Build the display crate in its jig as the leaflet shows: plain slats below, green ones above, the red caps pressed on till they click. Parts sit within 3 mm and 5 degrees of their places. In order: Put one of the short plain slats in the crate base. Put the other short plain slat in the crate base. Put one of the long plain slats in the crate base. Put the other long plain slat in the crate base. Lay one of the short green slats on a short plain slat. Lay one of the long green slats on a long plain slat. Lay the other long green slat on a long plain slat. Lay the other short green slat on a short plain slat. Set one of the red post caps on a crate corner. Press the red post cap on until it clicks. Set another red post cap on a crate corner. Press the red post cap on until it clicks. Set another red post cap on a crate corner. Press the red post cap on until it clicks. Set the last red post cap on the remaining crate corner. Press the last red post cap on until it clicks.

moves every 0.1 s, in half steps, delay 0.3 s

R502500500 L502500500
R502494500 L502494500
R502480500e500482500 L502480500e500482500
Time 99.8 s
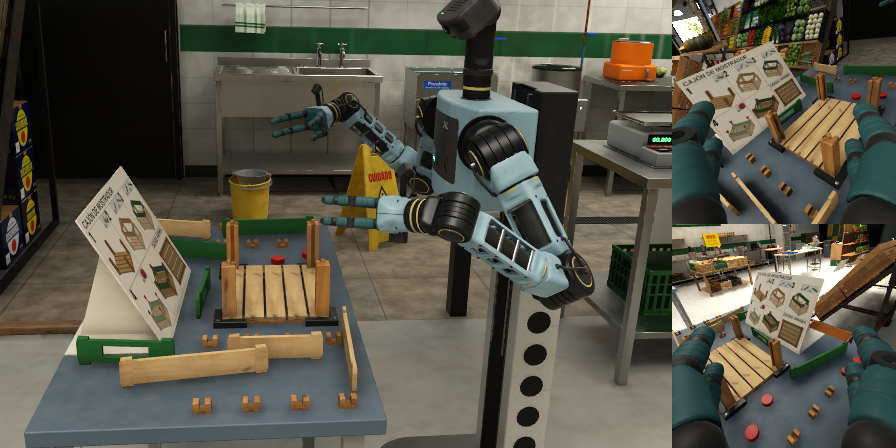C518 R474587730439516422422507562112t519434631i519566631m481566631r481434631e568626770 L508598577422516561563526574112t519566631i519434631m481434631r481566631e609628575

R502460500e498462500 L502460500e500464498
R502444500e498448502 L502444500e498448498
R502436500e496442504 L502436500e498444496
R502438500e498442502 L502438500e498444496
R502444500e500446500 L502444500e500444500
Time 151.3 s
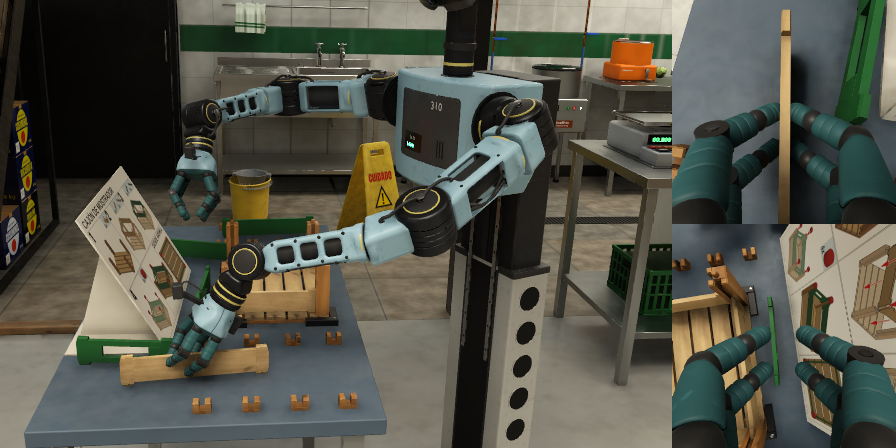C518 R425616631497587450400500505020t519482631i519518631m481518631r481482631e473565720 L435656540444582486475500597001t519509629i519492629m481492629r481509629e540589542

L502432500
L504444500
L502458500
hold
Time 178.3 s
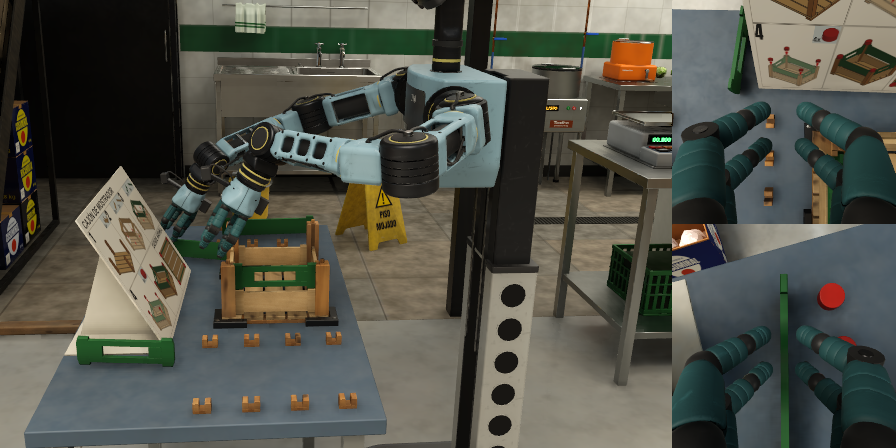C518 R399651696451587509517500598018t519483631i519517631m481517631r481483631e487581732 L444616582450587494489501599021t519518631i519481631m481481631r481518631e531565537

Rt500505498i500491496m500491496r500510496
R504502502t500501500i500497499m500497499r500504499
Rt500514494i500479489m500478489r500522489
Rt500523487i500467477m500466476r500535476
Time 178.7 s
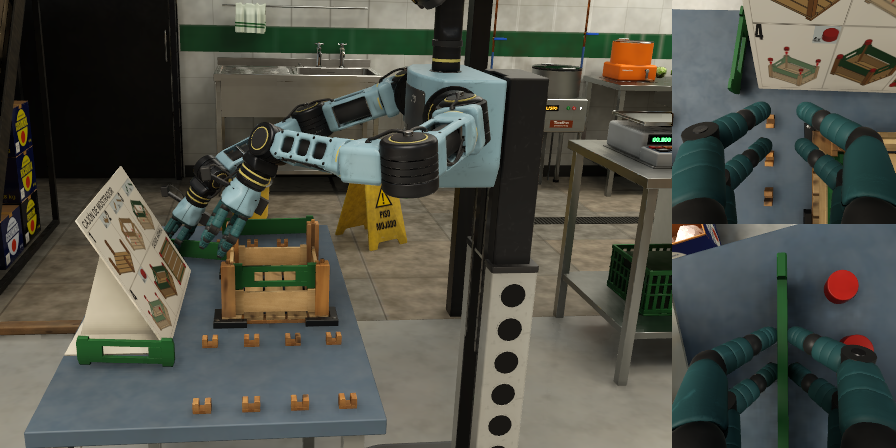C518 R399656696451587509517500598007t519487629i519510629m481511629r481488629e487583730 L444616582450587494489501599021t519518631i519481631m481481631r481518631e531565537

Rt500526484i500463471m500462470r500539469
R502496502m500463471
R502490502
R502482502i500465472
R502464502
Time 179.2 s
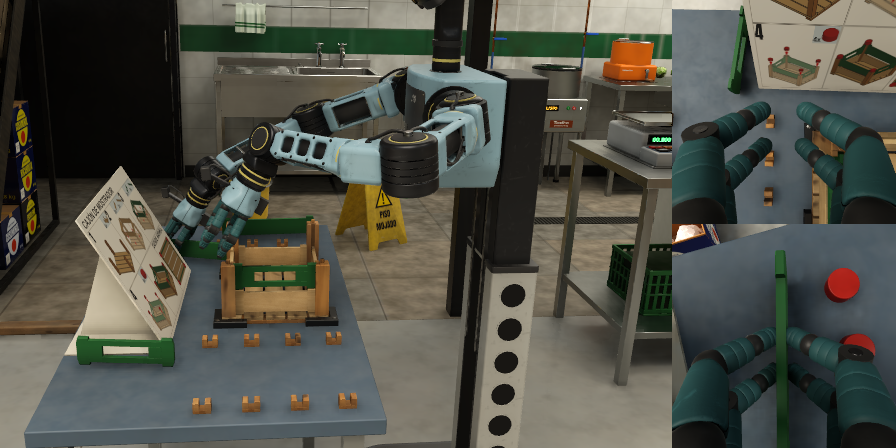C518 R399657696451587509517500598001t519490628i519507628m481508628r481491629e487583730 L444616582450587494489501599021t519518631i519481631m481481631r481518631e531565537

R502448500
R504436500
R504432500
R504444502
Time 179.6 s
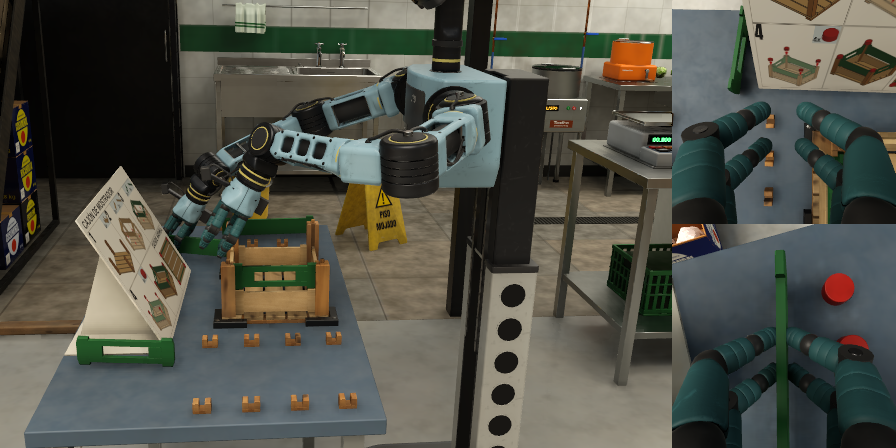C518 R399652696451587509517500598001t519490628i519507628m481508628r481491629e487581732 L444616582450587494489500599021t519518631i519481631m481481631r481518631e531565537

R502460502
R502476502
hold
hold
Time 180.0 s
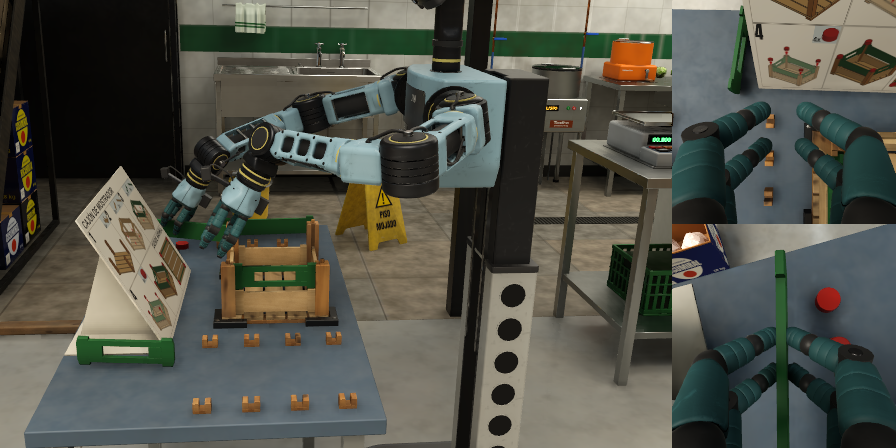C518 R399643696451586509517500598001t519490628i519507628m481508628r481491629e487577736 L444616582450587494489500599021t519518631i519481631m481481631r481518631e531565537

hold
R502498500
hold
R504492500500498500500
R506480497500492500500
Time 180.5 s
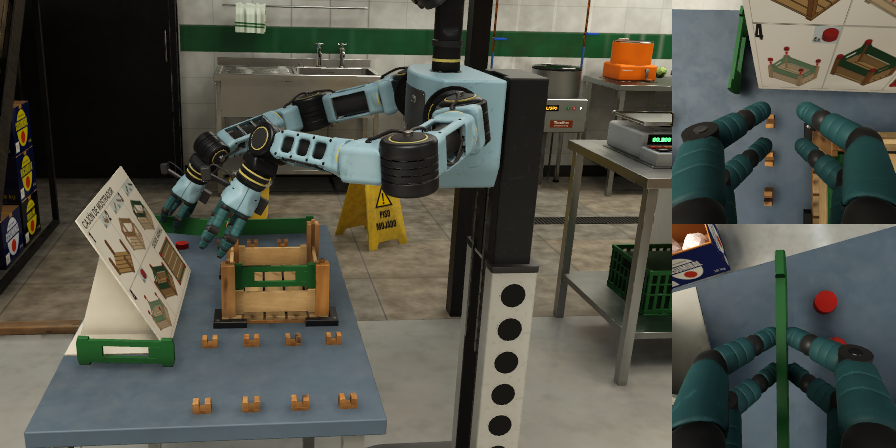C518 R399642696451587509517500598001t519490628i519507628m481508628r481491629e487576736 L444616582450587494489501599021t519518631i519481631m481481631r481518631e531565537

R507458493500482500500
R511432489500470500500e503464530
R514410484500460500500e506456538
R516396482500454500500
R518390480500450498500
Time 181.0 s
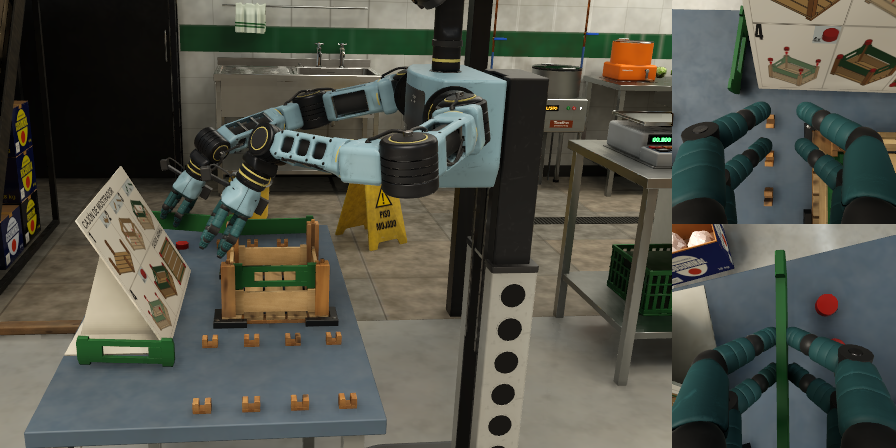C518 R400636695450587505509500600001t519490628i519507628m481508628r481491629e487574739 L444616582450587494489500599021t519518631i519481631m481481631r481518631e531565537

R518388478500448498500
R521392472500448498500
R524404465500448500500
R533420454500448500500
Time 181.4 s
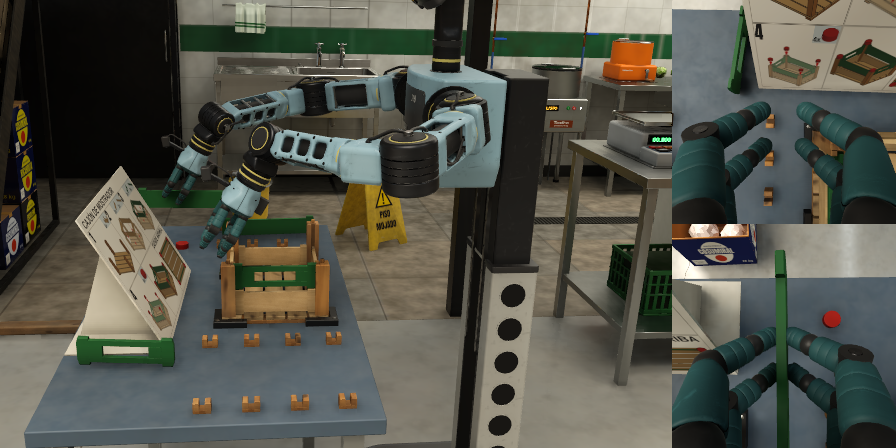C518 R402619691451587492483500598001t519490628i519507628m481508628r481491629e488567745 L444616582450587494489500599021t519518631i519481631m481481631r481518631e531565536

R542440441500448500500
R549462427498448498500
R555478416498448498500
R561490407498448498500
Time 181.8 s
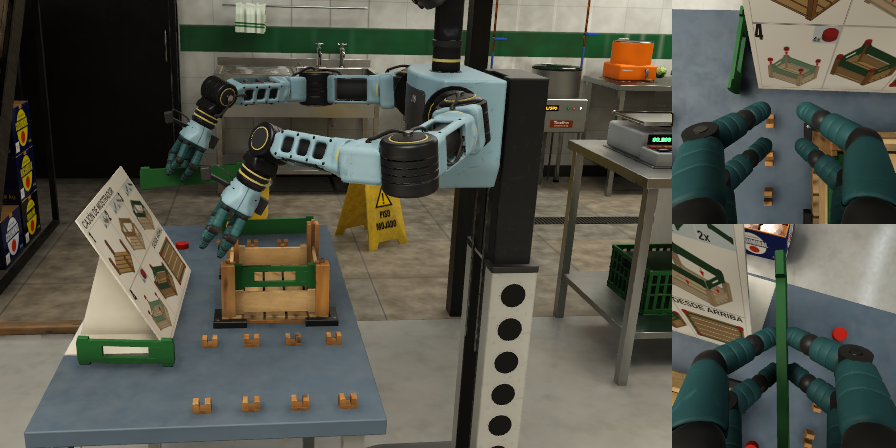C518 R407606684455587478455499589001t519490628i519507628m481508628r481491629e489562747 L444616582450587494489501599021t519518631i519481631m481481631r481518631e531565537

R562496405500448498500
R564498403500448500500
R564498403500448500500
R564498403498448500500t500524486r500538469
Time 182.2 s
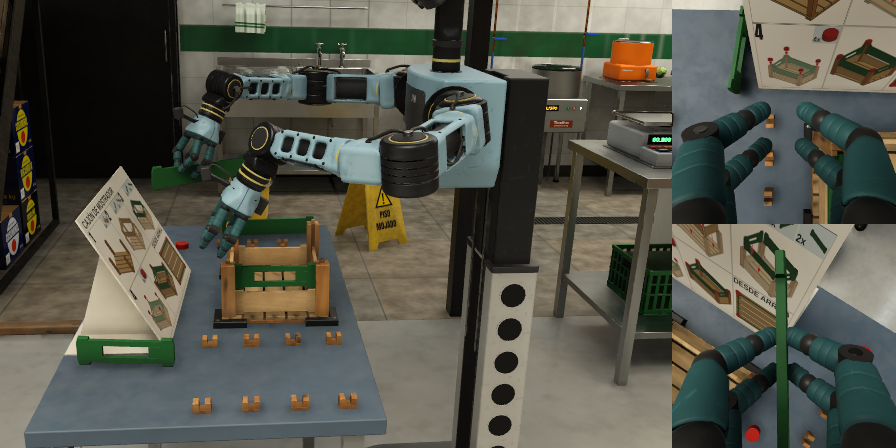C518 R416603669464587466431500573001t519490628i519507628m481508628r481491629e488562745 L444616582450587494489501599021t519518631i519481631m481481631r481518631e531565537

R564498403498448498500
R562500405498448498500
R562504405500448498500
R559512409500448500500
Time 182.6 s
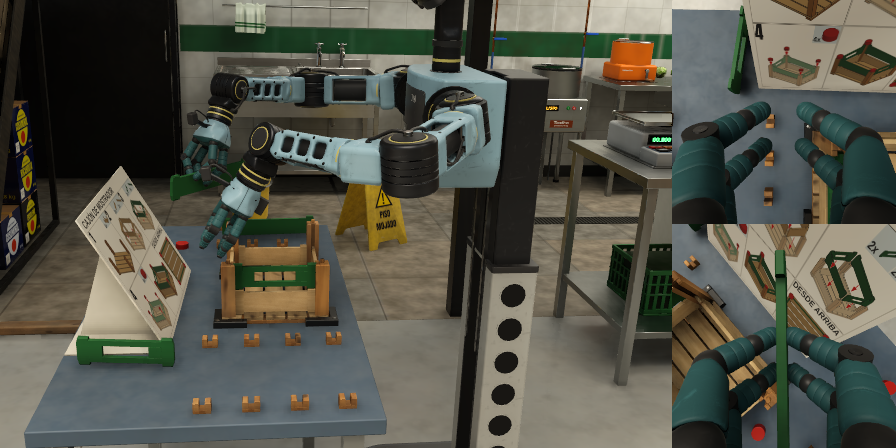C518 R427603653475587457413500550001t519490628i519507628m481508628r481491629e485563739 L444616582450587494489501599021t519518631i519481631m481481631r481518631e531565537

R555524414500448500500
R552540422498448500500
R547558431498450500500
R538568444498454500500
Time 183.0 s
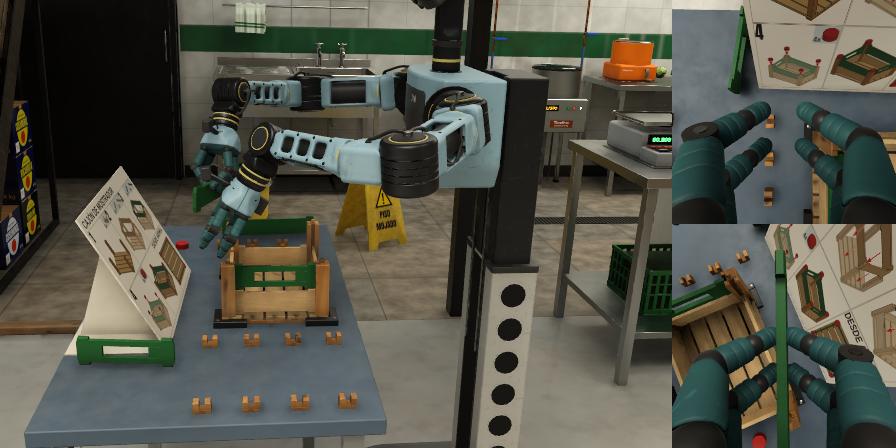C518 R437605638489587452403500523001t519490628i519507628m481508628r481491629e483565729 L444616582450587494489501599021t519518631i519481631m481481631r481518631e531565537

R530574459500464500500
R519560474500476500500
R513538489
hold
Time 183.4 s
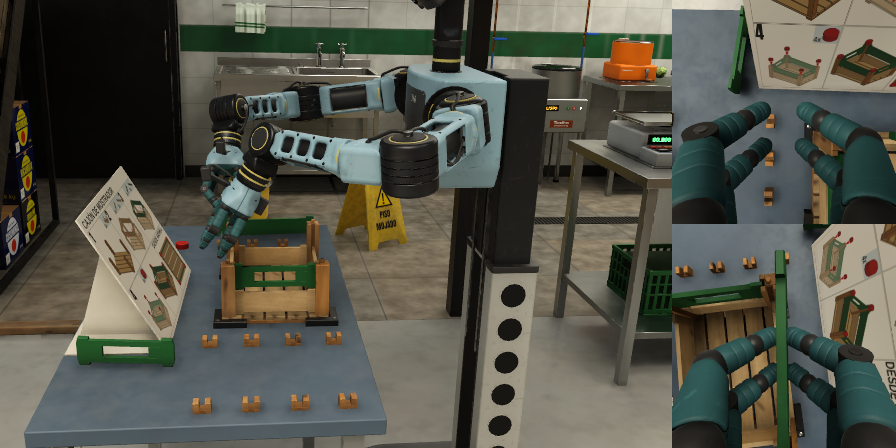C518 R443615627503587451400501496001t519490628i519507628m481508628r481491629e482571720 L444616582450587494489501599021t519518631i519481631m481481631r481518631e531565537

R504504502
hold
hold
R502506502
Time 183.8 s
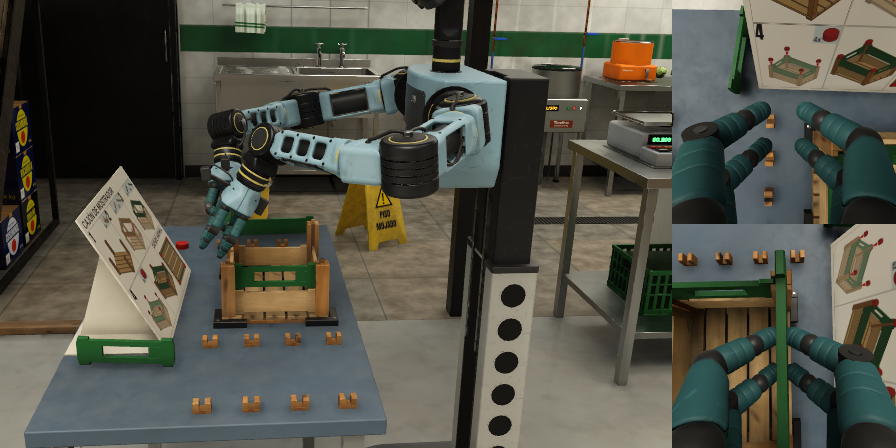C518 R445620626505587451400501491001t519490628i519507628m481508628r481491629e483573718 L444616582450587494489500599021t519518631i519481631m481481631r481518631e531565537

R502514502
R502524504
R502532504500500498500
R504544504
R504554502
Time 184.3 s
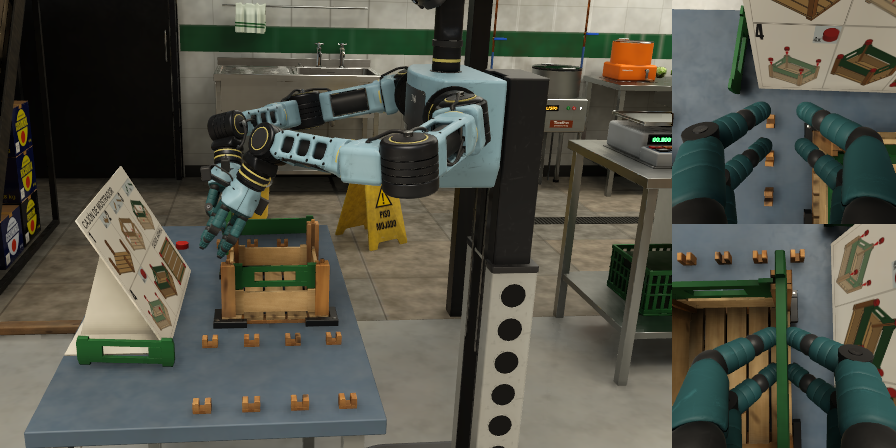C518 R445622626505587451400501491001t519490628i519507628m481508628r481491629e483574718 L444616582450587494489500599021t519518631i519481631m481481631r481518631e531565537

R502564504r500538467
R500568504
R500556502500500502500
R500540502
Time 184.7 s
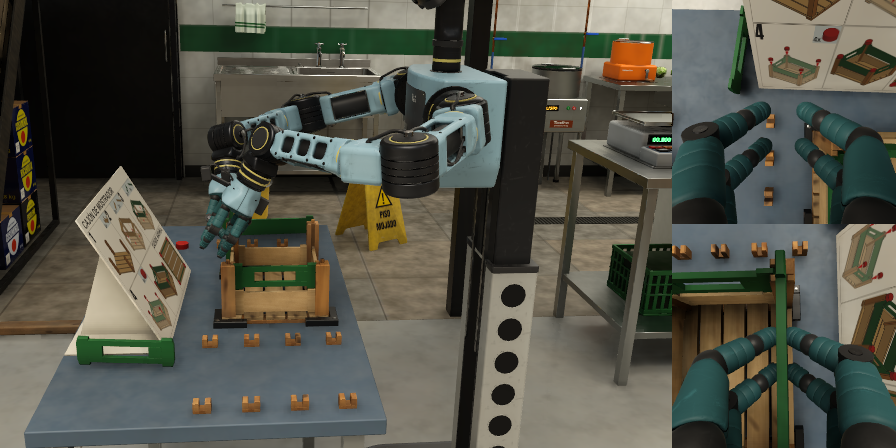C518 R445629626506587451400502491001t519490628i519507628m481508628r481491629e484578717 L445616582450587494489500599021t519518631i519481631m481481631r481518631e531565537

R502522502
Rt500518490i500472481m500471480r500531478
Rt500506497i500490495m500489495r500512494
Rt500499500i500501500m500501500r500499500
